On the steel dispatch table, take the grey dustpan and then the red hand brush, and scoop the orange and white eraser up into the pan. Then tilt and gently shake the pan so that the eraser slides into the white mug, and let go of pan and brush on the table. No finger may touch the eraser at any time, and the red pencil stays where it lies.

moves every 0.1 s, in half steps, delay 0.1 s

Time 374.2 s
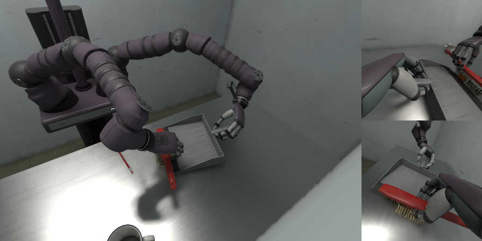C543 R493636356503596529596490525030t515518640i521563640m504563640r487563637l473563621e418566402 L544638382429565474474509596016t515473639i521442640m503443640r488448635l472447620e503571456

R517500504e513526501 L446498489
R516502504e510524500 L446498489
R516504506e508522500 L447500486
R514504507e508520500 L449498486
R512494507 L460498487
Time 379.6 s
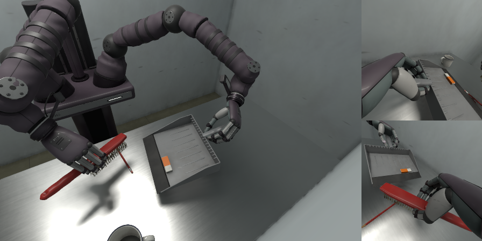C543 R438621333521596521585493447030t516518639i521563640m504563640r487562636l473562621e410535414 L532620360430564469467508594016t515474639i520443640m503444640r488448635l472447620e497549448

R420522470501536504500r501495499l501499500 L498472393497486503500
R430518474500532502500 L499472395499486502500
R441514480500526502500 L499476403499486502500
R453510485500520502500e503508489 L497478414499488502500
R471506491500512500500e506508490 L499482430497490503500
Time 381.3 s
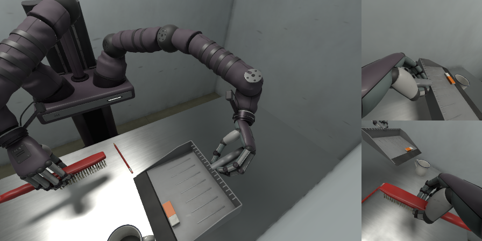C543 R419627325524596514564496423030t516518639i521563640m504563640r488563637l473562621e411536411 L533612324434562458453509588016t514474640i521443640m505443640r488448635l472447620e493561431

Le517512518
Le517514520
Rt500533490l499499500 Le517516518
L493494498e514516513
L482488486501502498500t503469489e501508498
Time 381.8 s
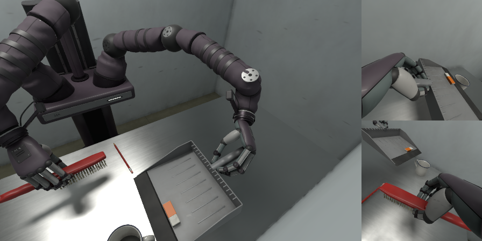C543 R419627325524596514564496423030t516518639i521563640m504563640r488563637l473562621e411536411 L533612324434562458453509588016t513474639i521443640m505443640r488448635l472447620e497563436

L468478469502506493500e486502477
L449468453506510490500e470496454
L440460443509510485500e459490442
L436444448511508477500
L438426458515506468500
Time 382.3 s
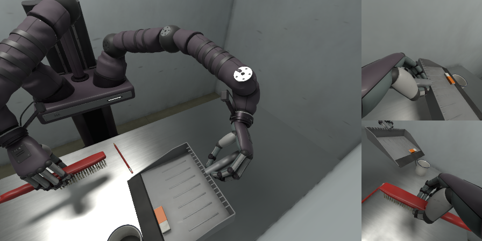C543 R419627325524596514564496423030t516518639i521563640m504563640r488563637l472563621e411536411 L526609318436567463457508590016t514474640i521443640m505443640r488448635l472447620e494562431

Rl501498500 L441414469516502463500
L440412476519500460500
L438416476518500458500
L434420475518500458500
L431426472517500459500
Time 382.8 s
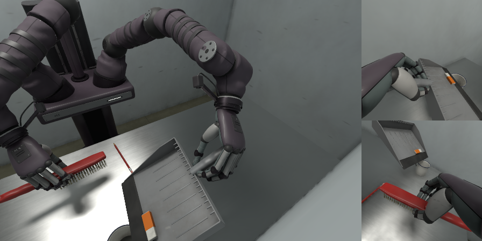C543 R419627325524596514564496423030t516518639i521563640m504563640r488563637l473562621e411536411 L516595311453584473461507592016t514474640i521443640m505443640r488448635l472447620e480546426

L431434472515500461500
L436444475514500466500
L446452481514500472500
L459462485511500477500t504469489m500511495
L468468489508500484500
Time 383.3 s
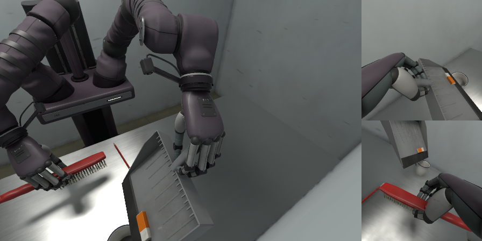C543 R419627325524596514564496423030t516518639i521563640m504563640r488563637l473562621e411536411 L504582305480597485463506593016t514474640i521443640m505443640r488448635l472447620e464536420

L471478491505500486500
L467484490505500486500
L468486489507500486500
L469482491507500486500
L471484491505500486500
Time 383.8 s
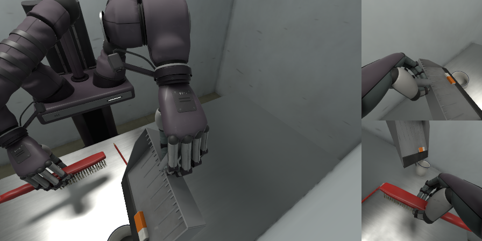C543 R419627325524596514564496423030t516518639i521563640m504563640r488563637l473562621e411536411 L498577302493599491464506593016t515474640i521443640m504443640r488448635l472447620e457535417

L467488490505500486500
L467486490505500486500
L471482491507500486500
L471486491507500486500
L467492490507500486500
